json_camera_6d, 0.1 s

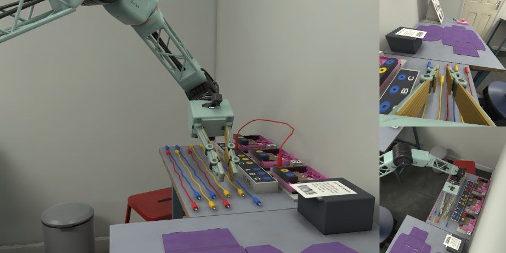R 92 112 1002, 17 67 -72, -98 4 -19, 20. Base. Camera 385, 0 -98 -21
{"arm": {"position": [0.092, 0.112, 1.002], "rotation": [0.094, -0.740, -0.666, -0.981, 0.044, -0.187], "gripper": 0.020}, "base": [0.000, 0.000, 0.000]}

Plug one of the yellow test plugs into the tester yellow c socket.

{"arm": {"position": [0.092, 0.114, 1.003], "rotation": [0.094, -0.739, -0.668, -0.982, 0.043, -0.186], "gripper": 0.020}, "base": [0.000, 0.000, 0.000]}
